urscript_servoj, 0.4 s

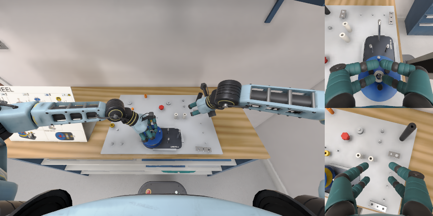R joints 103 62 -110 128 -112 64 -32, 464 -178 144, 41 12 -90, 26 -97 -1, 42, tips 19 -29 131, 19 29 131, -19 29 131, -19 -29 131. L joints 87 54 -108 124 -86 38 -119, 369 33 95, 0 -63 -78, -100 0 0, 0, tips 19 9 107, 19 -7 105, -19 -14 109, -19 14 109. Torso joints 748. Base. Head 0 52. Camera 129 0 581, 62 0 -78, 0 -100 0
servoj([1.7979, 1.0738, -1.9259, 2.2418, -1.9565, 1.1171, -0.5610]) # right
rq_move(159) # right
set_thumb([0.019, -0.029, 0.131]) # right
set_index([0.019, 0.029, 0.131]) # right
set_middle([-0.019, 0.029, 0.131]) # right
set_ring([-0.019, -0.029, 0.131]) # right
servoj([1.5103, 0.9386, -1.8849, 2.1642, -1.4928, 0.6567, -2.0707]) # left
rq_move(255) # left
set_thumb([0.019, 0.009, 0.107]) # left
set_index([0.019, -0.007, 0.105]) # left
set_middle([-0.019, -0.014, 0.109]) # left
set_ring([-0.019, 0.014, 0.109]) # left
set_torso([0.748])
set_base([0.000, 0.000, 0.0000])
set_head([0.0014, 0.8989])

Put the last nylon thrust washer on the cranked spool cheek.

rq_move(160) # right
set_thumb([0.019, -0.030, 0.131]) # right
servoj([1.4879, 0.9280, -1.8958, 2.1482, -1.5137, 0.6377, -2.0754]) # left
set_middle([-0.019, -0.007, 0.105]) # left
set_ring([-0.019, 0.007, 0.104]) # left
